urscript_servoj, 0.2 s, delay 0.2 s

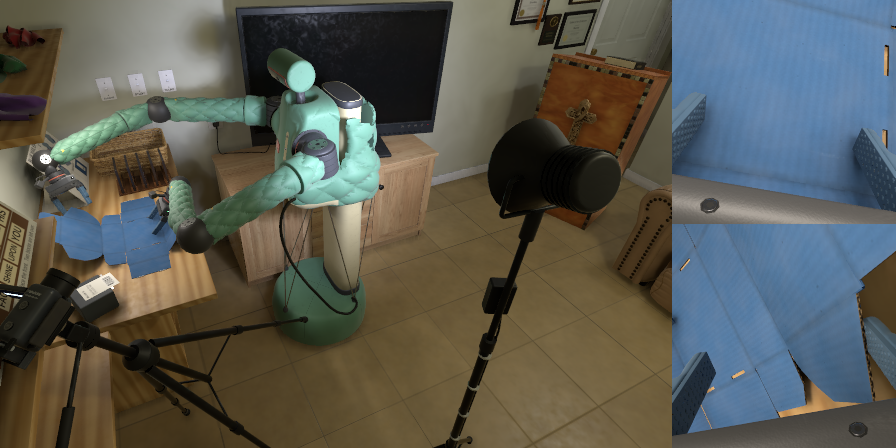R joints 94 24 -106 51 -45 85 -48, 993 -156 245, -27 47 -84, 87 -25 -42, 109. L joints 83 23 -102 115 34 -86 101, 731 -70 138, 69 2 -73, 3 -100 0, 110. Torso joints 597. Base. Camera 621 1563 1247, -33 -72 -61, -91 41 1
servoj([1.6493, 0.4241, -1.8517, 0.8952, -0.7898, 1.4857, -0.8294]) # right
rq_move(2) # right
servoj([1.4408, 0.3954, -1.7778, 2.0055, 0.5883, -1.5086, 1.7676]) # left
rq_move(1) # left
set_torso([0.597])
set_base([0.000, 0.000, 0.0000])

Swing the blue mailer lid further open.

servoj([1.6980, 0.4817, -1.8574, 1.0328, -0.8326, 1.4412, -0.8041]) # right
rq_move(3) # right
servoj([1.4281, 0.3956, -1.7801, 1.9897, 0.6000, -1.4912, 1.7649]) # left
rq_move(0) # left
set_torso([0.596])
set_base([0.000, 0.000, 0.0010])
